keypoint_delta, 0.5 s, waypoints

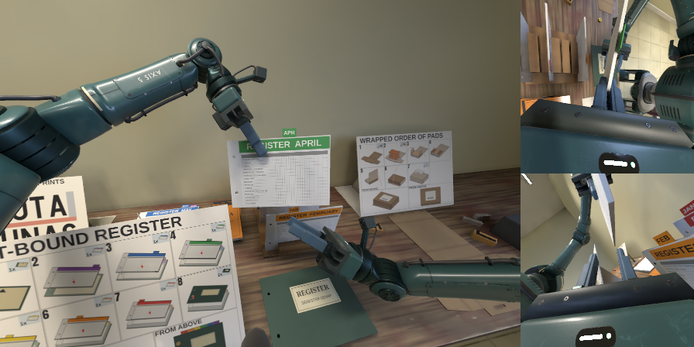R 74 292 251, -87 -38 32, 10 50 86, 34. L 1 156 339, 54 76 -36, -7 -38 -92, 5. Base. Camera 494, 0 54 84, 100 0 0

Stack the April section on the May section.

R514511500503494493503486497 L493507490494499492494497483 B500500500
